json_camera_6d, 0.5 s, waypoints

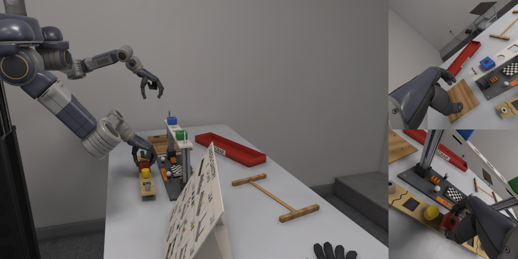R -216 145 1309, 2 96 29, 98 -9 20, 37, tips 15 18 124, 24 70 125, 6 70 125, -9 40 61, -21 40 55. L -209 -166 1488, 2 96 28, -97 9 -23, 54, tips 15 -12 125, 24 -81 126, 6 -81 126, -10 -40 66, -22 -39 59. Base. Camera 1340, -2 -96 -29
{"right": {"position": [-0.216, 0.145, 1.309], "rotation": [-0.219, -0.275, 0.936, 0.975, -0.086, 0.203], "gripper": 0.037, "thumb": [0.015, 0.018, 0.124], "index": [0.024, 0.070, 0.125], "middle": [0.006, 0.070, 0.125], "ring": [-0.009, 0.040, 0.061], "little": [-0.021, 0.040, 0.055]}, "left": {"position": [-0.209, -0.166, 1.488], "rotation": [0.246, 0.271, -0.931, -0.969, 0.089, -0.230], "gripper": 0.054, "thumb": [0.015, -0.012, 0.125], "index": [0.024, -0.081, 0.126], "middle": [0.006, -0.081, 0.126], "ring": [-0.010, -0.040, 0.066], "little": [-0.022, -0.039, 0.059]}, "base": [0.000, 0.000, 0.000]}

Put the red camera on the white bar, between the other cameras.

{"right": {"position": [-0.191, 0.050, 1.287], "rotation": [-0.222, -0.275, 0.935, 0.975, -0.088, 0.206], "gripper": 0.022, "thumb": [0.016, 0.036, 0.121], "index": [0.023, 0.062, 0.123], "middle": [0.006, 0.061, 0.122], "ring": [-0.010, 0.040, 0.058], "little": [-0.021, 0.041, 0.051]}, "left": {"position": [-0.210, -0.166, 1.488], "rotation": [0.246, 0.271, -0.931, -0.969, 0.090, -0.230], "gripper": 0.054, "thumb": [0.015, -0.012, 0.125], "index": [0.023, -0.081, 0.126], "middle": [0.006, -0.081, 0.126], "ring": [-0.010, -0.040, 0.066], "little": [-0.021, -0.039, 0.058]}, "base": [0.000, 0.000, 0.000]}
